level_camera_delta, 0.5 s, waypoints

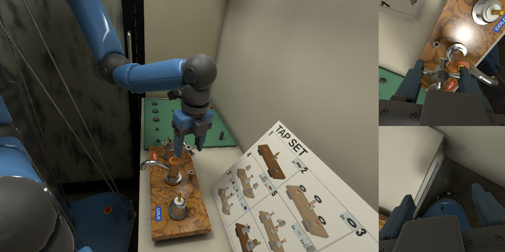R -90 379 42, 19 97 -16, -66 0 -75, 94. L 37 350 407, 0 100 1, -87 0 -50, 57. Base. Camera 511, 6 56 83, 99 -11 0

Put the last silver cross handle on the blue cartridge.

R500500500 L486498394499533500492 B500500500
